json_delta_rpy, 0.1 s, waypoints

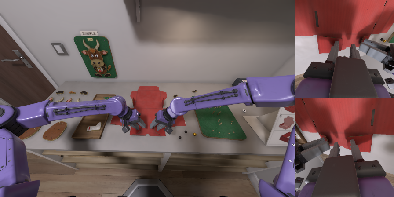R 422 -43 41, 1 48 -88, -2 -88 -48, 35. L 424 43 42, -2 -48 -88, -2 -88 48, 35. Base. Head 0 45. Camera 133 0 562, 71 0 -71, 0 -100 0

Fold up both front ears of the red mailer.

{"right": {"position": {"x": -0.9, "y": -22.5, "z": 27.9}, "rotation": {"roll": -13.0, "pitch": 0.0, "yaw": 0.0}}, "left": {"position": {"x": -1.0, "y": 22.5, "z": 27.9}, "rotation": {"roll": 13.0, "pitch": -0.5, "yaw": -0.1}}, "head": {"pan": 0.3, "tilt": -0.1}}
